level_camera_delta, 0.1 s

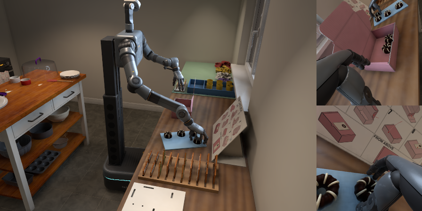R 273 863 1280, 5 100 4, 93 -4 -36, 69, tips 17 4 123, 27 90 125, 6 90 125, -13 40 67. L 180 748 1920, -1 100 0, -49 0 87, 96, tips 16 13 122, 29 -105 124, 6 -107 125, -13 -40 67. Base. Camera 891, 1 44 90, 100 -2 0

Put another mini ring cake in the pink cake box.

R500500500500500500494t500505500i499496500m500496500r500500500 L500500500500500500499t500500500i500500500m500499500r500500500 B500500500
